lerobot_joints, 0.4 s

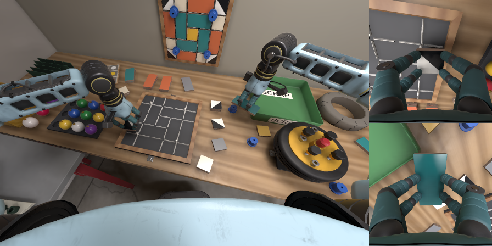R joints 93 59 -94 101 -89 88 86, 481 -279 103, 0 0 -100, -72 70 0, 32, tips 19 -24 130, 19 24 130, -19 24 131, -19 -24 131. L joints 89 60 -95 120 87 -85 -38, 413 210 79, 1 0 -100, 14 99 0, 32, tips 19 24 130, 19 -24 131, -19 -24 131, -19 24 130. Torso joints 693. Base. Head -2 58. Camera 123 -3 528, 53 -2 -85, -4 -100 0
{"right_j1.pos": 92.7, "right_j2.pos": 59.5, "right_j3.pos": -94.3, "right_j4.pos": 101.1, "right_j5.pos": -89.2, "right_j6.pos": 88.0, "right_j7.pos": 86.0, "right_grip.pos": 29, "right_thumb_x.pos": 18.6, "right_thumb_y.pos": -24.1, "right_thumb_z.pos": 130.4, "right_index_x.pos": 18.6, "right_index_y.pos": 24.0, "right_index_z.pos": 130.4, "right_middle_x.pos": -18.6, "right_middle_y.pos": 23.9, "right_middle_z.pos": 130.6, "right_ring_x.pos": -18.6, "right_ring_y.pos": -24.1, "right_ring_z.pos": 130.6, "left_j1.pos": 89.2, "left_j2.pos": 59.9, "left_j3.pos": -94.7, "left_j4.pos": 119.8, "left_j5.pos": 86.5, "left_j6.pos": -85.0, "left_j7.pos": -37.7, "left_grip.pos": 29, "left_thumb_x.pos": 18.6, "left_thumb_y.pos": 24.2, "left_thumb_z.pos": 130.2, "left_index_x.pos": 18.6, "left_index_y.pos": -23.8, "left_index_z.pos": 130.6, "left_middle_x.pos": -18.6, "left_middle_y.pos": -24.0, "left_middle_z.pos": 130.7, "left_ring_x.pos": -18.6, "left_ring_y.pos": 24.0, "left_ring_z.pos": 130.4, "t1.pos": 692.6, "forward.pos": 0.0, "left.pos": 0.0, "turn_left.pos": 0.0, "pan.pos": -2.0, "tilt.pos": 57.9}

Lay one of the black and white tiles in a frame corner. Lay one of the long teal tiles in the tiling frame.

{"right_j1.pos": 91.9, "right_j2.pos": 37.5, "right_j3.pos": -93.9, "right_j4.pos": 95.8, "right_j5.pos": -88.6, "right_j6.pos": 87.0, "right_j7.pos": 89.7, "right_grip.pos": 15, "right_thumb_x.pos": 18.6, "right_thumb_y.pos": -5.2, "right_thumb_z.pos": 123.4, "right_index_x.pos": 18.6, "right_index_y.pos": -5.1, "right_index_z.pos": 118.4, "right_middle_x.pos": -18.6, "right_middle_y.pos": -5.1, "right_middle_z.pos": 118.5, "right_ring_x.pos": -18.6, "right_ring_y.pos": 5.8, "right_ring_z.pos": 117.6, "left_j1.pos": 87.1, "left_j2.pos": 68.6, "left_j3.pos": -96.1, "left_j4.pos": 129.4, "left_j5.pos": 83.8, "left_j6.pos": -83.8, "left_j7.pos": -42.8, "left_grip.pos": 15, "left_thumb_x.pos": 18.6, "left_thumb_y.pos": 5.3, "left_thumb_z.pos": 123.2, "left_index_x.pos": 18.6, "left_index_y.pos": 6.2, "left_index_z.pos": 117.6, "left_middle_x.pos": -18.6, "left_middle_y.pos": 6.1, "left_middle_z.pos": 117.7, "left_ring_x.pos": -18.6, "left_ring_y.pos": -5.9, "left_ring_z.pos": 117.4, "t1.pos": 693.0, "forward.pos": 0.0, "left.pos": 0.0, "turn_left.pos": 0.0, "pan.pos": -2.0, "tilt.pos": 57.9}
